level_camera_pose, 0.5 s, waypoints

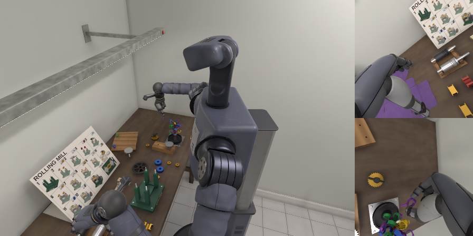R -101 789 1246, 37 90 -25, -40 39 83, 9, tips 15 29 124, 15 62 126, 7 44 66, -10 41 59, -21 40 54. L -266 692 382, 0 100 0, 96 0 -30, 96, tips 15 12 123, 21 -106 124, 4 -106 125, -13 -107 122, -28 -104 102. Base. Camera 981, 0 55 84, 100 -1 0
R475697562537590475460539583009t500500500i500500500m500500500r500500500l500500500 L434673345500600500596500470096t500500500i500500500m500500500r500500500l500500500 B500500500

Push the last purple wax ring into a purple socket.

R494695564539581456491551585000t502506499i501494499m500501500r500500501l501500501
